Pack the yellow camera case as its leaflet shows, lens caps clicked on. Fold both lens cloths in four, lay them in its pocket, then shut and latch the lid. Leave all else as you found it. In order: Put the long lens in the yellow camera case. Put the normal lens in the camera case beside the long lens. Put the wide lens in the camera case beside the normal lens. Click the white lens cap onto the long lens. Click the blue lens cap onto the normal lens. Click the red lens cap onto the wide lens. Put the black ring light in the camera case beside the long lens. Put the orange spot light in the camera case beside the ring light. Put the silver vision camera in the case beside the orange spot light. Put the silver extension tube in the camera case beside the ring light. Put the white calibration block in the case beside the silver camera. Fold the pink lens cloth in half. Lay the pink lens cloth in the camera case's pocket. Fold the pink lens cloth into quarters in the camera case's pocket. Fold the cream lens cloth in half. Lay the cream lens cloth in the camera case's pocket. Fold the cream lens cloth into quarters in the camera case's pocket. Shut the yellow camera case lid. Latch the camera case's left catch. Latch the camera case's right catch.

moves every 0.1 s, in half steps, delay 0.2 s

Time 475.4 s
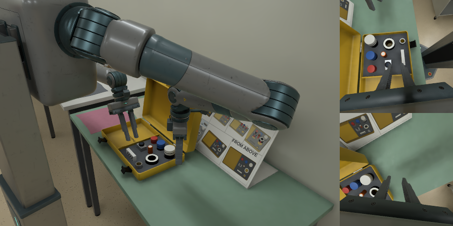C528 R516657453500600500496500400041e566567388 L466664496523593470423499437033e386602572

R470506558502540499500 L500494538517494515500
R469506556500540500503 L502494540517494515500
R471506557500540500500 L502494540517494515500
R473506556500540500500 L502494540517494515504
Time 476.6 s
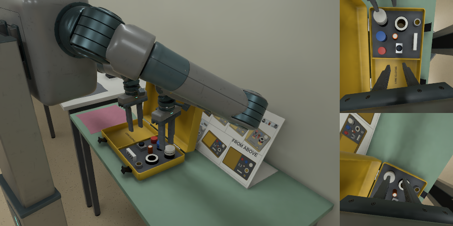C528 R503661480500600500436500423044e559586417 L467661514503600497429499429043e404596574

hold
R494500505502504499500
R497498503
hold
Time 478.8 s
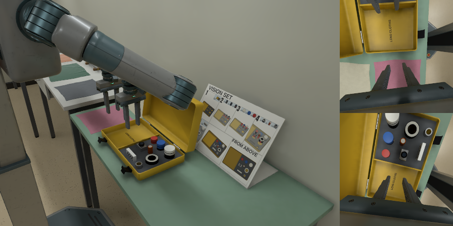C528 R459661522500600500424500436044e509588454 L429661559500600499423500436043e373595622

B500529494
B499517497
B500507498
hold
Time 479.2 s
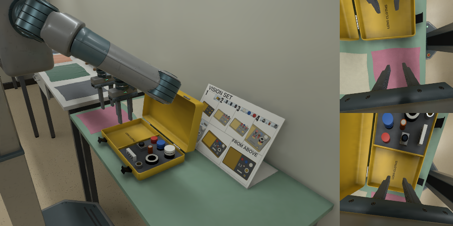C528 R452661531500600500422500437044e500587461 L422661567500600499422500437043e367595631

B500501500
B500502500
B500504499
B500505499
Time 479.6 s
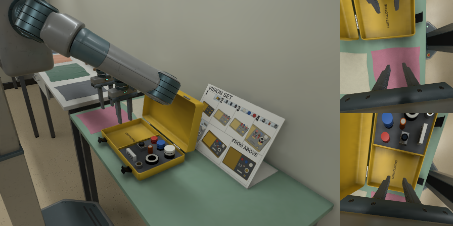C528 R452661530500600500422500437044e500588461 L422661567500600500422500437043e367595632

B500506499
B500506499
B500506498
B500507498
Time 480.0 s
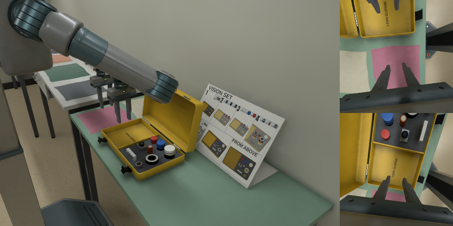C528 R450661532500600500422500437044e498588463 L420661569500600499422500438043e366595634

B500508498
B499509498
B499510498
B500510498
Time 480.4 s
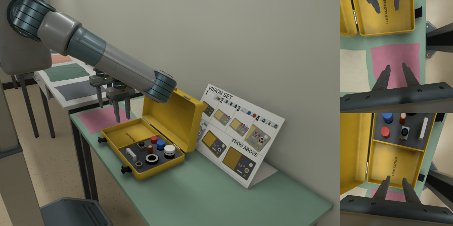C528 R448661534500600500422500438044e496588464 L419661571500600499421500438043e364595636

B500510498
B500511498
B500511498
B500511498
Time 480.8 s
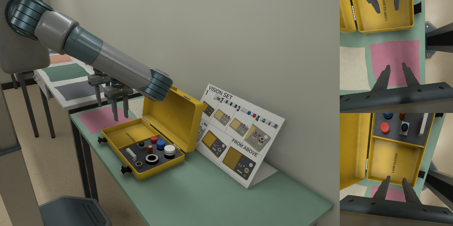C528 R446661537500600500421500438044e493588467 L417661574500600499421500439043e362595639

B500511498
B500511497
B500511497
B500511498
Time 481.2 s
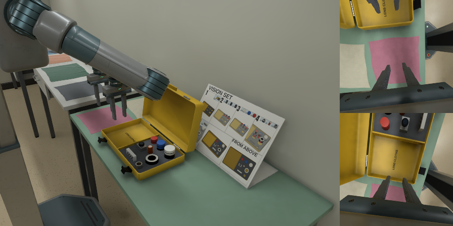C528 R443661539500600500421500439044e491588469 L414661577500600499421500439043e361595642

B500511498
B499510498
B499510498
B500509498
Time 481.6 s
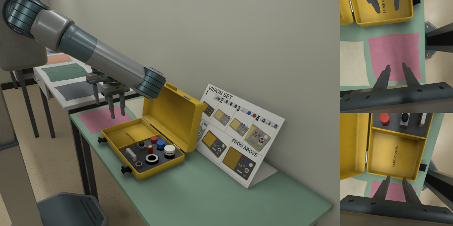C528 R441661542500600500421500439044e488588471 L412661580500600499420500440043e359595646

B500508498
B500508498
B500507498
B500507499
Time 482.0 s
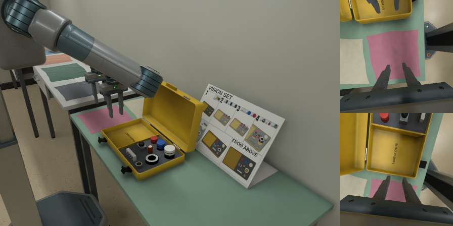C528 R438661545500600500420500440044e485588473 L410661582500600499420500440043e357595649

B500506499
B500505499
B500503499
B500503500
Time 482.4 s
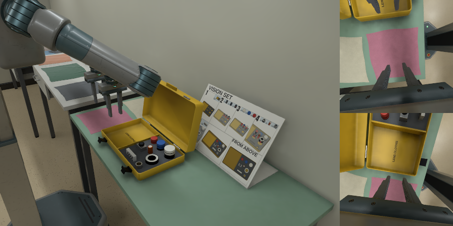C528 R437661547500600500420500440044e483588475 L408661585500600499420500440043e356595651

hold
hold
hold
hold
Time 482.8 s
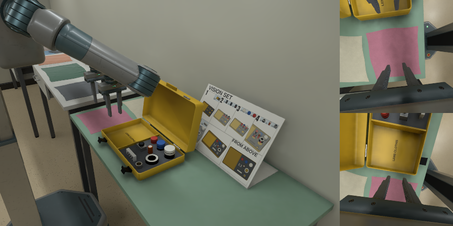C528 R436661547500600500420500440044e482588476 L408661585500600499420500440043e355595652

hold
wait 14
R495502504 L495502504
R492508509 L491508508
R484516518 L485516517
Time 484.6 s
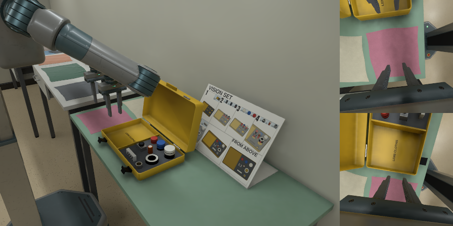C528 R436661547500600500420500440044e482588476 L408661585500600499420500440043e355595652

R479522525 L479522525
R471530534500502500500 L474532534
R467538542 L467538542
R463544546 L464546545500502500500
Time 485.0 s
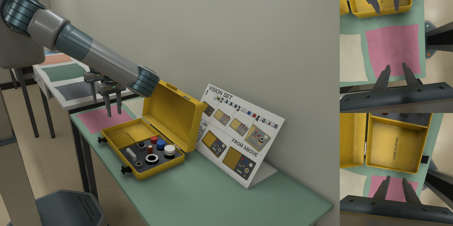C528 R435664550500600500420500440044e480590480 L406664588500600499420500440043e351595654

R463550546 L464550545
R466556541 L469556538
R474562531 L476562530
R484562521 L482560520
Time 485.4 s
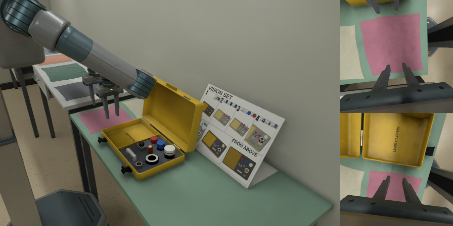C528 R430670556500600500419500441044e477595486 L402670594500600499419500441043e344595656

R490556510 L490554510502500499500
R495544504 L495542504
R497532500 L498530501
hold
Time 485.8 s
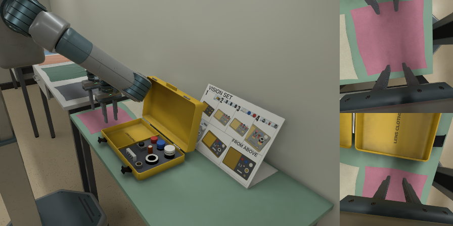C528 R427680561500600500419500441044e472601490 L398680598500600499419500441043e338598656

L499508498
hold
hold
hold
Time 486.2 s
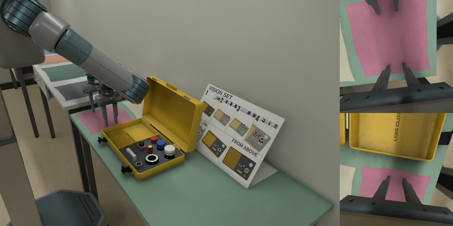C528 R426683561500600500419500441044e471602490 L399683598500600500419500441043e338599655

hold
hold
hold
L500498497
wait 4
R499502498 L499502498
R499504498
R499506498 L499504498
